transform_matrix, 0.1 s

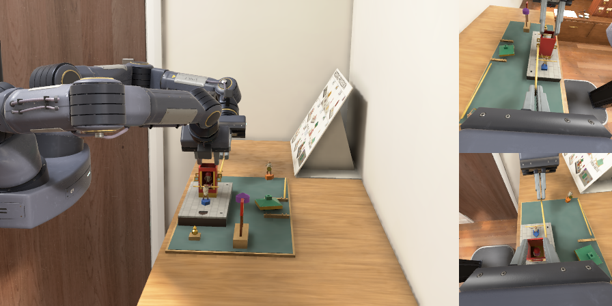R 489 26 123, 0 70 -71, 100 0 0, 31. L 517 202 90, 0 -77 -64, -100 0 0, 4. Base. Camera 627 -1510 550, -5 96 -26, 100 6 1
right matrix: -0.002 1.000 0.000 0.489 0.710 0.001 0.705 0.026 0.705 0.002 -0.710 0.123; gripper: 0.031
left matrix: 0.001 -1.000 0.002 0.517 -0.637 -0.002 -0.771 0.202 0.771 0.000 -0.637 0.090; gripper: 0.004
base: 0.000 0.000 0.000

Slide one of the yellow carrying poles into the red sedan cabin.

right matrix: -0.002 1.000 0.001 0.489 0.710 0.001 0.704 0.027 0.704 0.002 -0.710 0.123
left matrix: 0.001 -1.000 0.002 0.517 -0.637 -0.003 -0.771 0.197 0.771 0.000 -0.637 0.090
